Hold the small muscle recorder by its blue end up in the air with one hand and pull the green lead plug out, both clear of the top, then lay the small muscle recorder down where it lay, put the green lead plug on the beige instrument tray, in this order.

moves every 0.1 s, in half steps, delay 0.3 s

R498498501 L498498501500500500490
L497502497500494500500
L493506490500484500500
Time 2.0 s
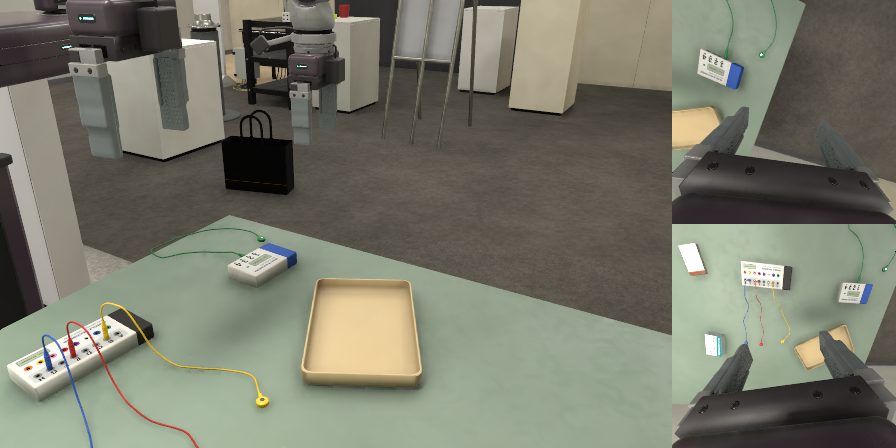C523 R451534386500600500535500594094e402431406 L490558478499600500536501593094e449446492

L489510483500476500500
L488512481499474498500
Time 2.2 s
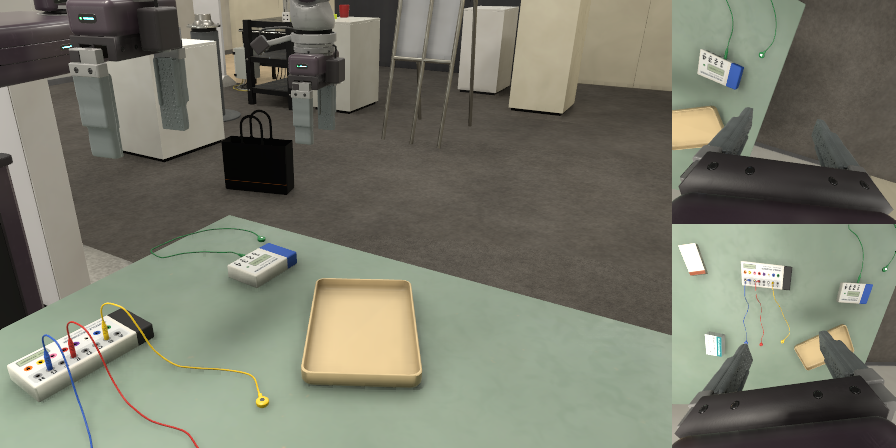C523 R451534386500600500535500594094e402431406 L490558478499600500534501594084e450446491

L486514479499470498500
L484514475500466500500
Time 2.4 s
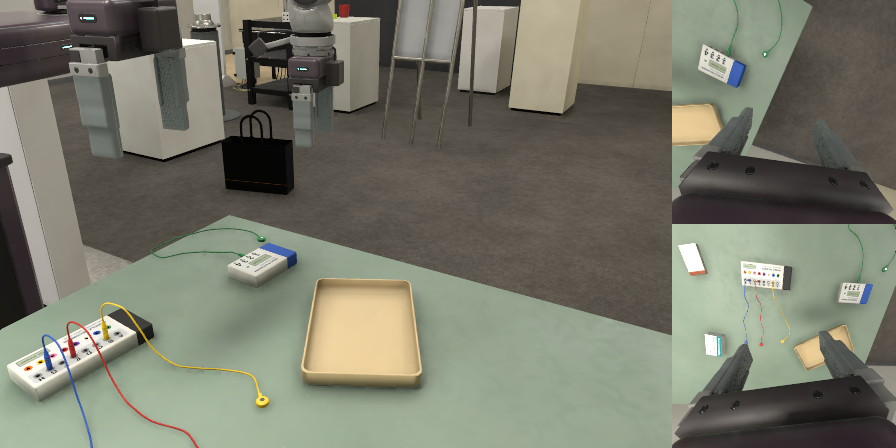C523 R452534386500600500535500594094e402431406 L489559476499600500526500597084e449446490

L484516473500462500500
L486516473498462501500
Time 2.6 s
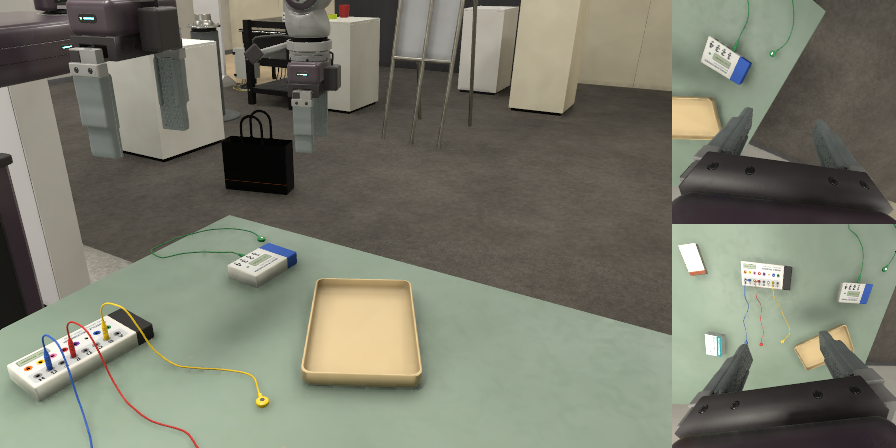C523 R451534386500600500535500594094e402431406 L488561474500600500515500599084e449447488

L484516475498464501500
L484516475499464498500
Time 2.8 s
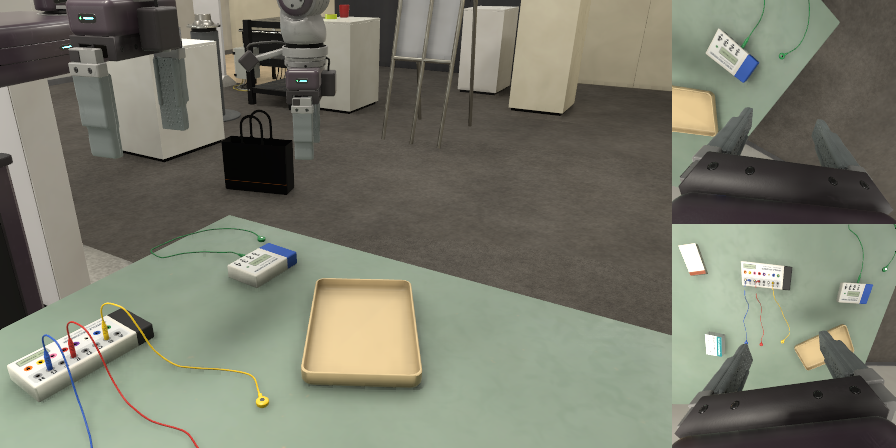C523 R451534386500600500535500594094e402431406 L486563471499600500500500600084e449449486

L484516473499462498500
L484518473500462500500
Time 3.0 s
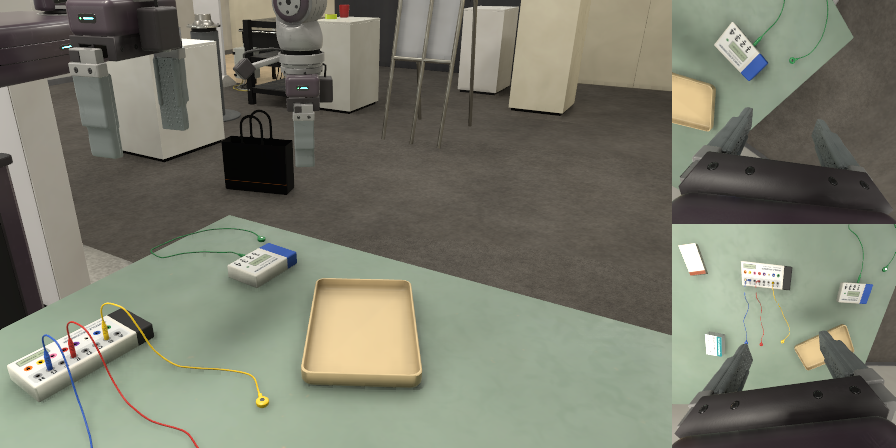C523 R451534386500600500535500594094e402431406 L485565468499600500486500599084e449450484

L484518473500464500500
L484516475498464499500
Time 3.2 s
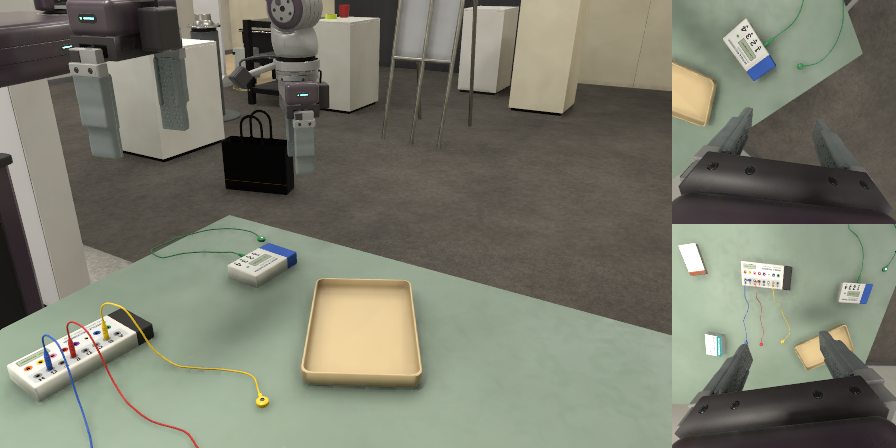C523 R451534386500600500535500594094e402431406 L483567465500600500472500596084e448451482

L484516475498464499500
L484516475500464500500
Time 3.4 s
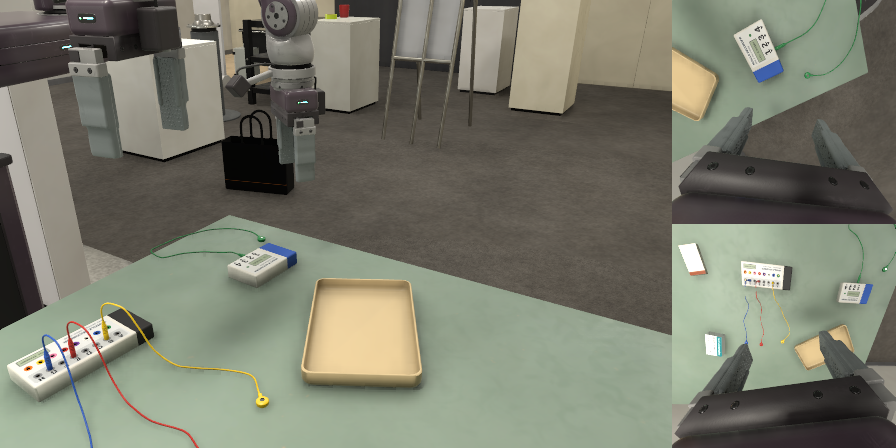C523 R451534386500600500535500594094e402431406 L482569462499600501459499591084e448453480

L484516475500464500500
L486516475498462501500
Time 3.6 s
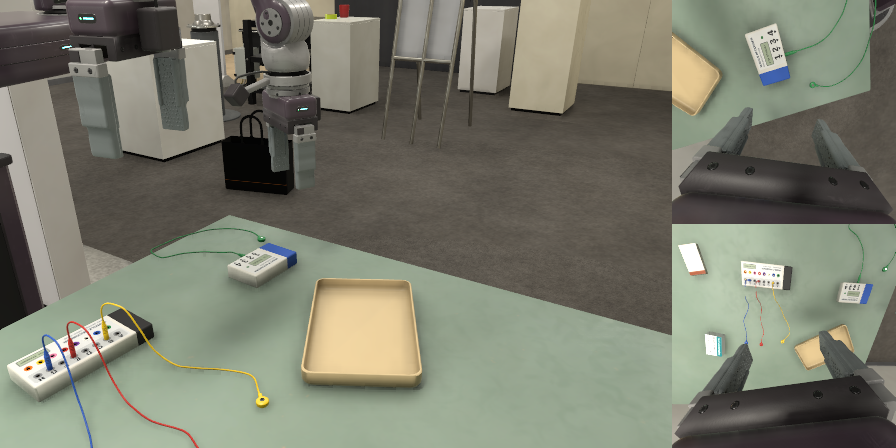C523 R451534386500600500535500594094e402431406 L480571459500600500446500584084e448455478

L486516475498466499500
L488512481499472498500
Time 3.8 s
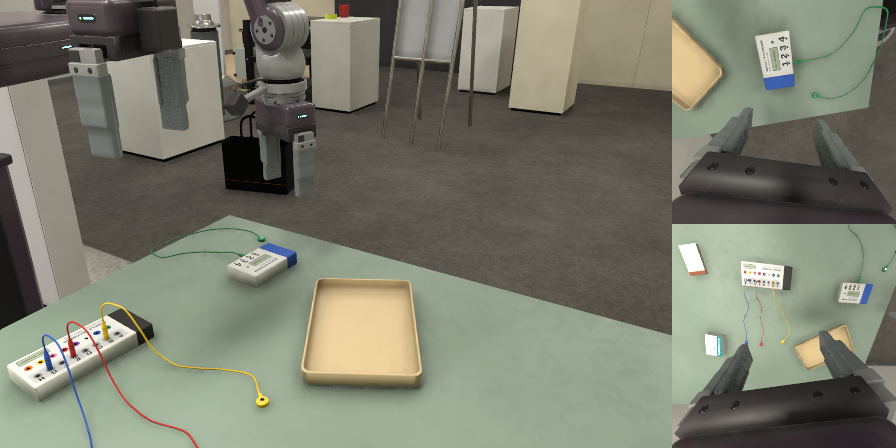C523 R451534386500600500535500594094e402431406 L479573456500600500435500576084e447456475

L489508484500476500500
L490508488500480500500
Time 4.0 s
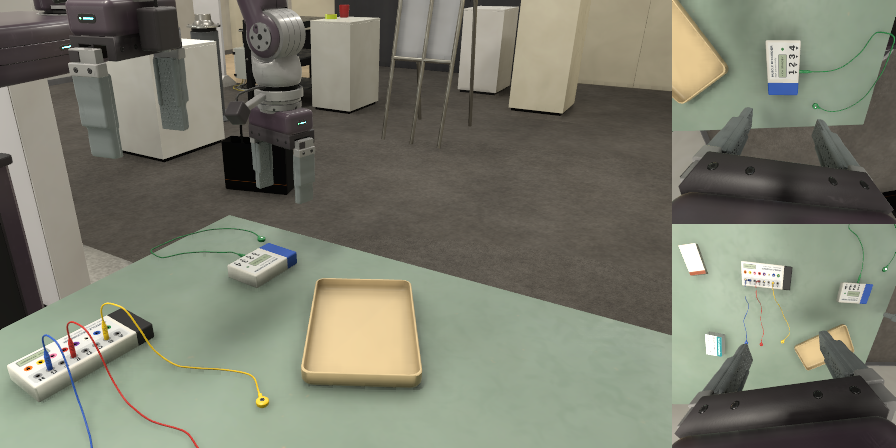C523 R451534386500600500535500594094e402431406 L477575453500600500425500567084e447458473

L493506492500488500500
L496502495498494501500
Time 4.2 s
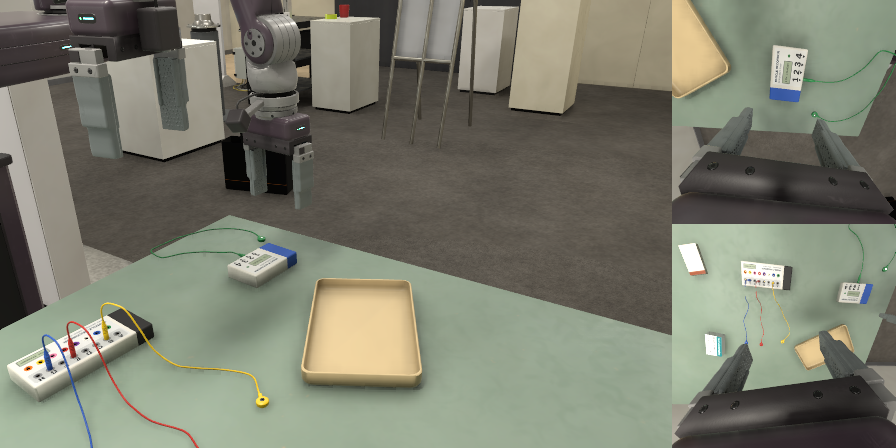C523 R451534386500600500535500594094e402431406 L476576452500600500420500559084e446459472

hold
hold
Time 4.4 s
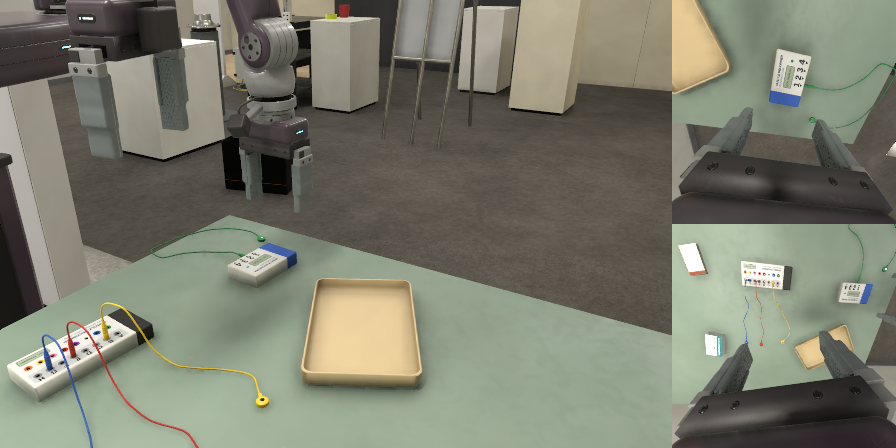C523 R451534386500600500535500594094e402431406 L476577451500600501416499555084e446460471

hold
hold
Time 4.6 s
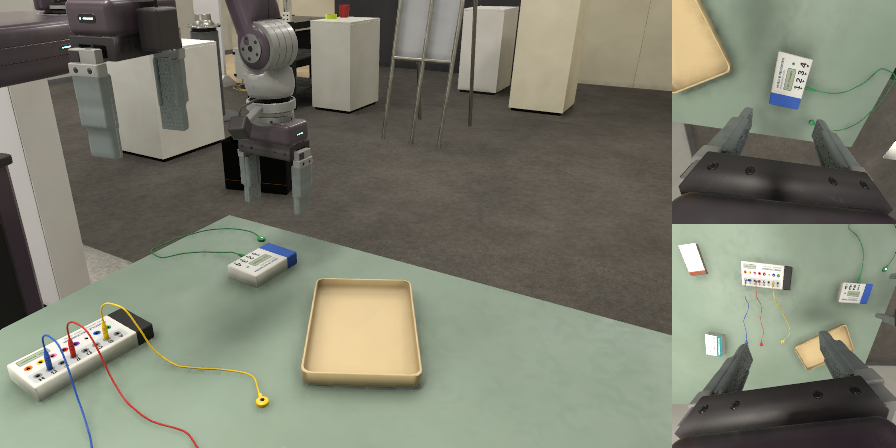C523 R451534386500600500535500594094e402431406 L476577450500600500416500554084e446460471

L497496503
hold
hold
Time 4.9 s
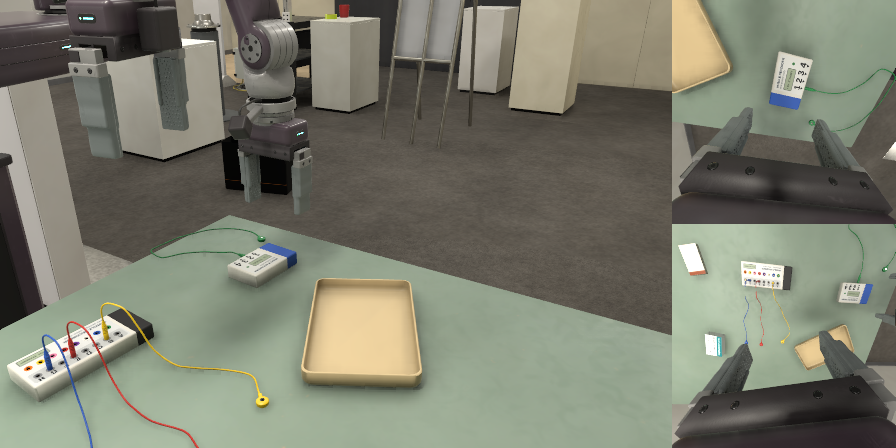C523 R451534386500600500535500594094e402431406 L476577450500600500416500554084e446460471

L498502501
L498524501499502498500
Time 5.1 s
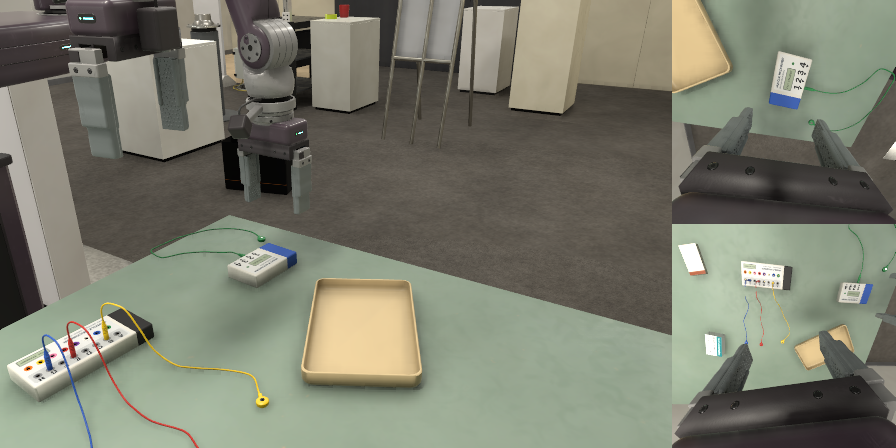C523 R451534386500600500535500594094e402431406 L475577450500600500416500554084e446460471

L498548501501504498500
L499564502502506499500
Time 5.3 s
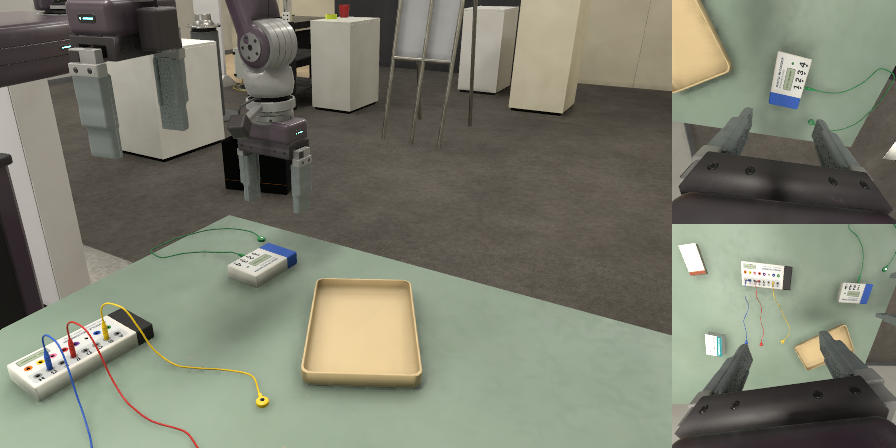C523 R451534386500600500535500594094e402431406 L475577450500600500416500554084e446460471

L499564502500506500500
L499556502
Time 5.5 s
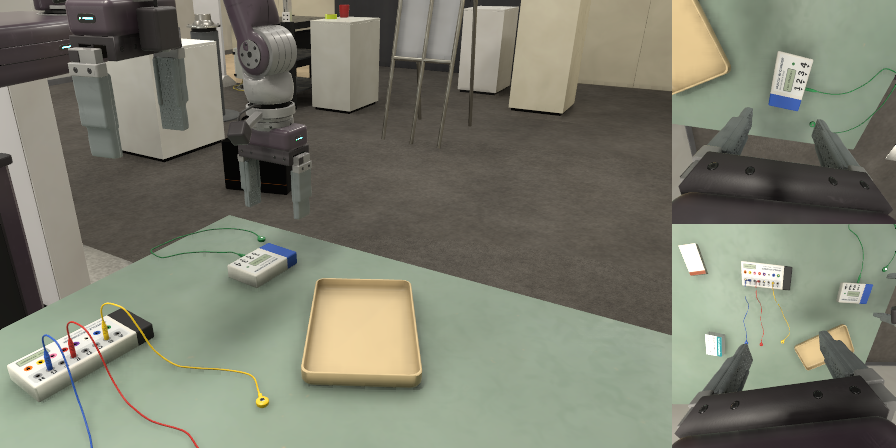C523 R451534386500600500535500594094e402431406 L475583450500600500417500555084e447464470

L499542502
L498532501
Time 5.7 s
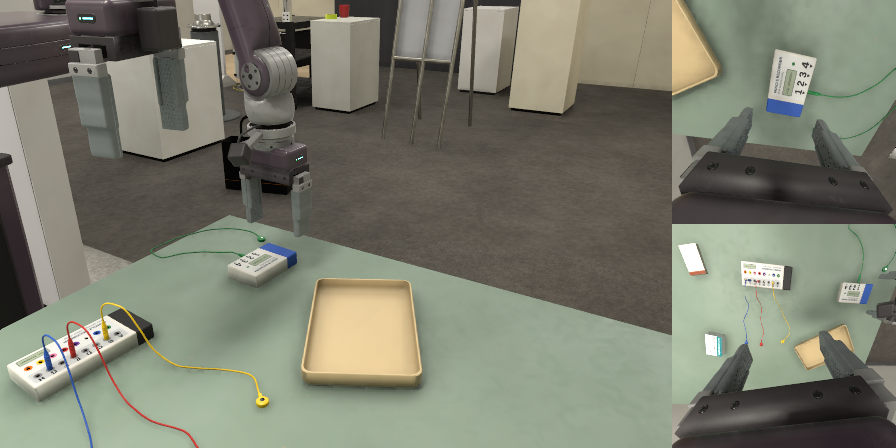C523 R452534386500600500535500594094e402431406 L475590450500600501418499557084e448471469

L498524501
L498514501
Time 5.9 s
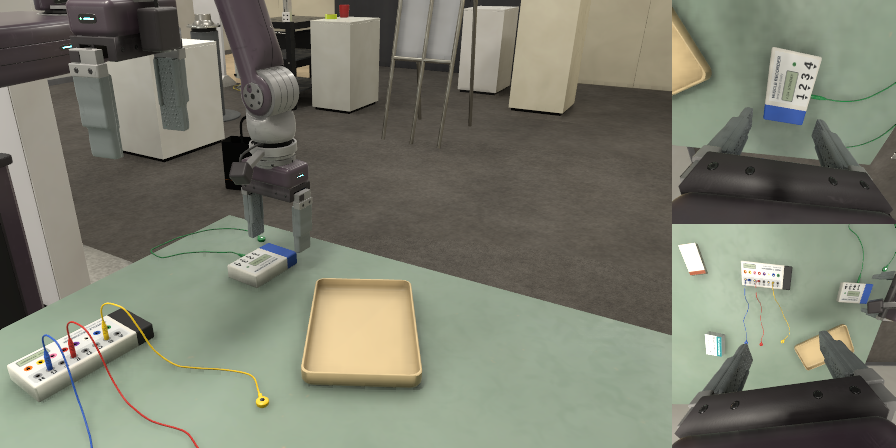C523 R452534386500600500535500594094e402431406 L475595451500600501418499557084e449476469

L499508502
hold
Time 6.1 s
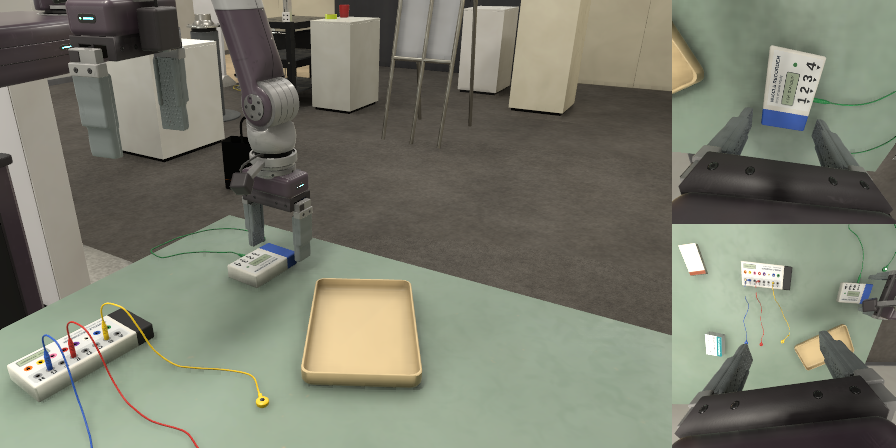C523 R451534386500600500535500594094e402431406 L475598450500600501418500557084e449479469

hold
L498498501500500500460
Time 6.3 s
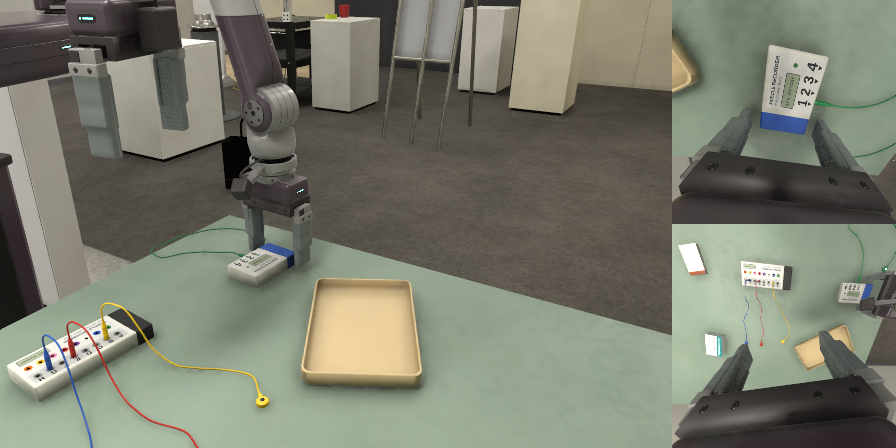C523 R451534386500600500535500594094e402431406 L475599451500600500418500557084e449480469

L498498501500500500460
L498498501500500500460
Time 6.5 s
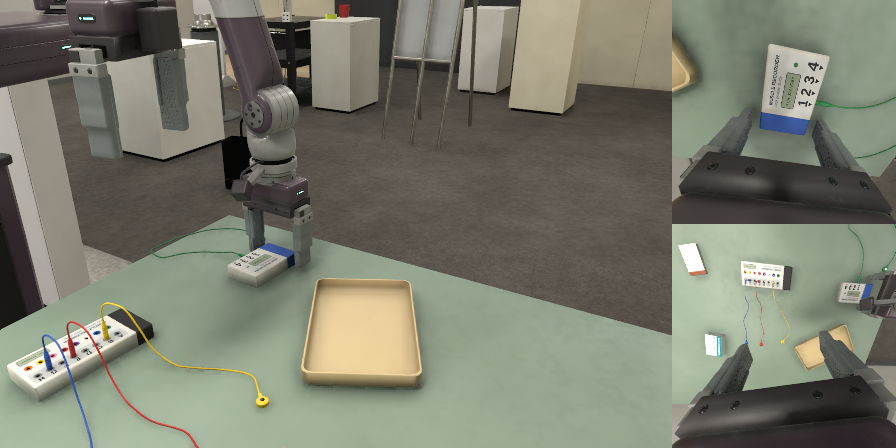C523 R451534386500600500535500594094e402431406 L475599451500600500418500557084e449480469

L498498501500500500460
L498498501499500498490
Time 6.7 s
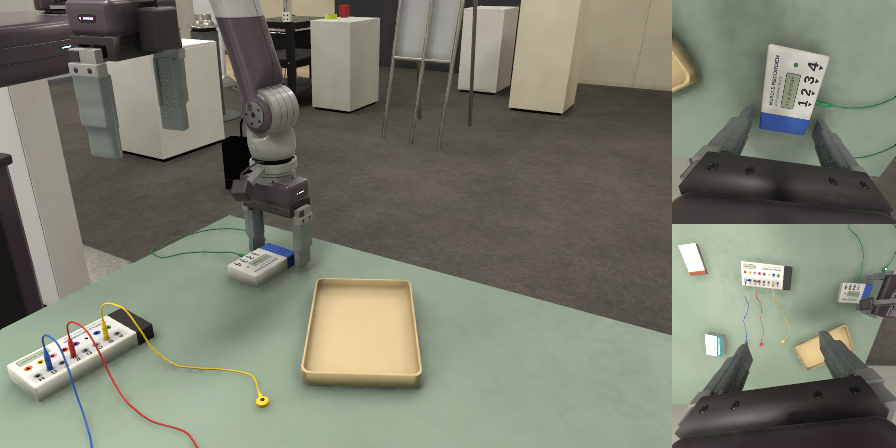C523 R451534386500600500535500594094e402431406 L475599450500600500418500557059e449480469

L498498501499500498490
L499498502500500500490
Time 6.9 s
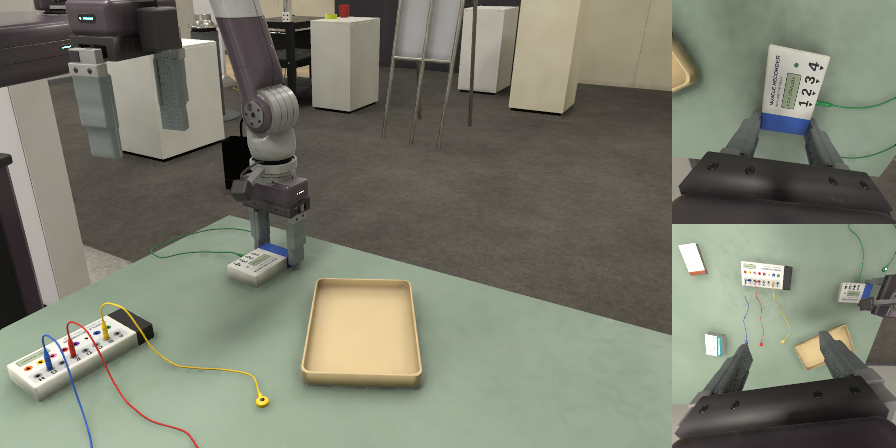C523 R451534386500600500535500594094e402431406 L475599450500600500418500557059e449480469

hold
hold
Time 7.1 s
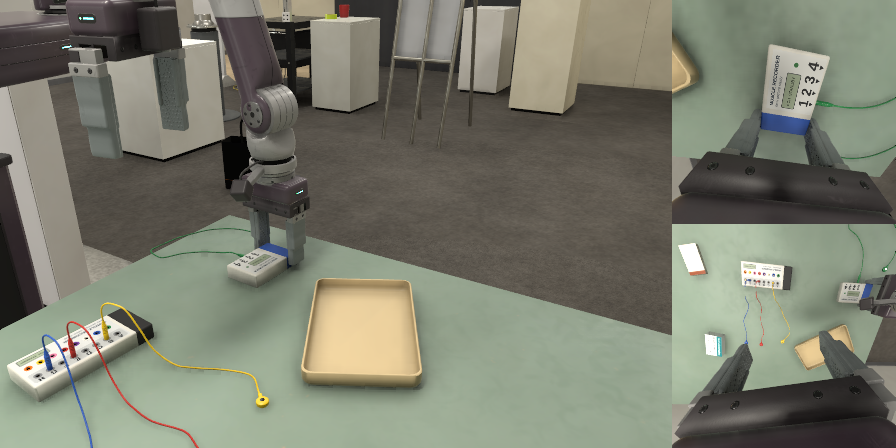C523 R451534386500600500535500594094e402431406 L475599450501600500418500557059e449479469

hold
hold
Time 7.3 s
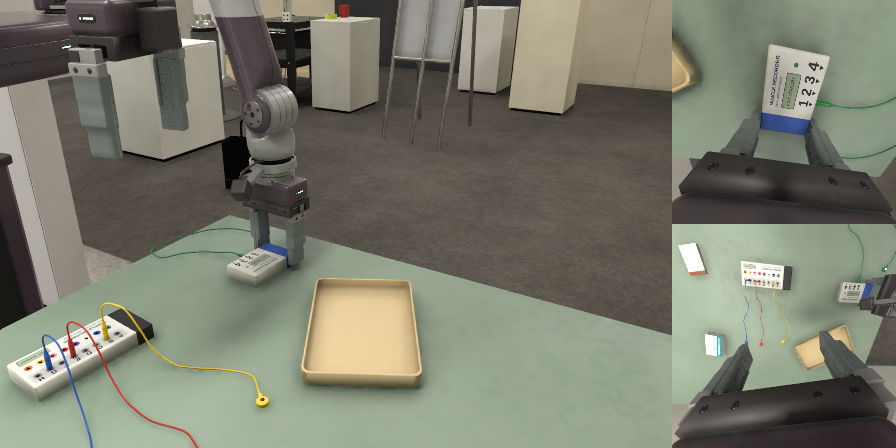C523 R451534386500600500535500594094e402431406 L475599451500600500418500557059e449480469

R498506521507500496460 L498480501
R497516540516502491460 L498462501498500501500
R499520552521502487460 L496454501493498504500
R499522559525502486460 L494456502486494508500
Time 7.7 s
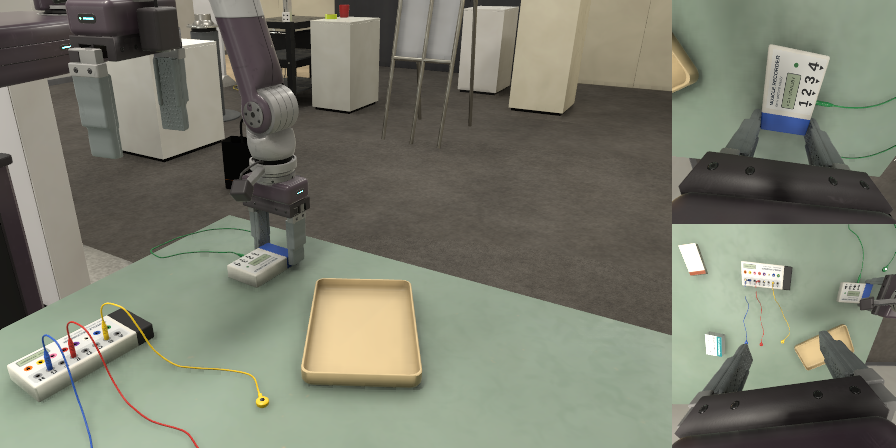C523 R452535387500600500535500594094e402431406 L475599451500600500418500557059e449478469

R499526567528502483500 L492460500477490513500
R499530573530502483500 L492464500472490517500
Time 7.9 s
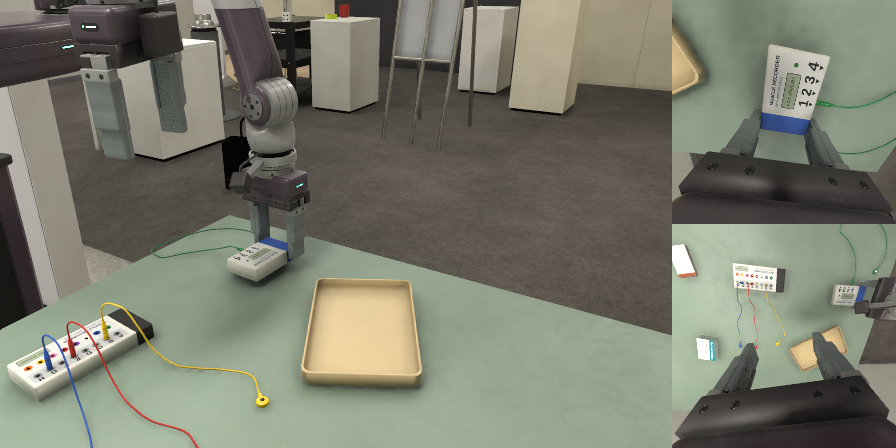C523 R451537392504600507535492593054e401431406 L475594450500600499418501557059e449473470

R499528575532502482500 L492466500470490517500
R499528575534502480500 L491468498468488518500
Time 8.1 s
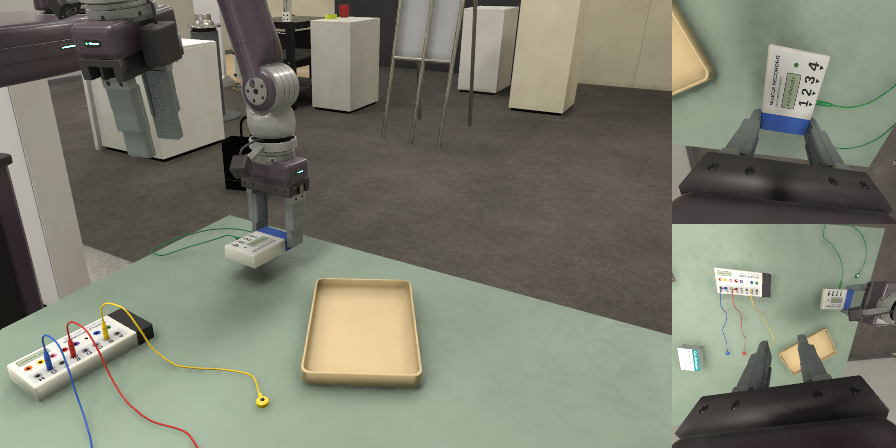C523 R452540398509598517535481592022e401432406 L475590450497600493416501555059e450470473

R499528575534502480500 L491468497468488518500
R498526571532502482500 L491468498468488518500
